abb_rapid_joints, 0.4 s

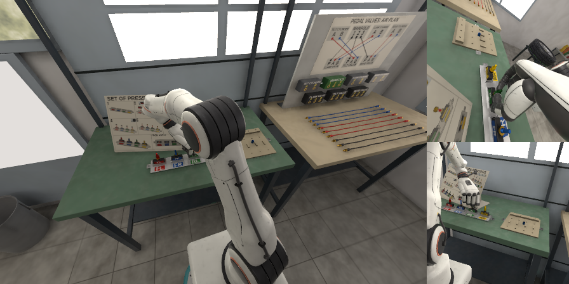R joints -20 26 89 -60 117 109, 549 73 911, 1 -1 -100, -57 -82 0, 0, tips 24 52 153, 26 81 156, 9 64 89, -15 61 79, -31 59 72. Torso joints 422. Base. Camera 19 133 1492, 68 -21 -70, -30 -95 0
MoveAbsJ [-19.7,25.9,89.4,-60.3,117.1,109.2], vmax, fine, tool0;
g_MoveTo 0.0;
Set_thumb [24.2,51.7,153.2];
Set_index [25.9,81.2,155.7];
Set_middle [9.4,64.4,88.9];
Set_ring [-14.7,60.7,79.2];
Set_little [-31.2,59.4,72.2];
Set_torso [421.7];
Set_base [0.0,0.0,0.0];

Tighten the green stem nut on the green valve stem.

MoveAbsJ [-18.9,27.1,88.3,-59.1,118.3,110.6], vmax, fine, tool0;
g_MoveTo 0.3;
Set_thumb [28.3,66.8,147.2];
Set_index [28.7,66.3,148.0];
Set_middle [9.4,64.5,88.8];
Set_ring [-14.2,60.5,79.1];
Set_little [-30.6,59.3,72.3];
Set_base [0.0,0.1,0.0];
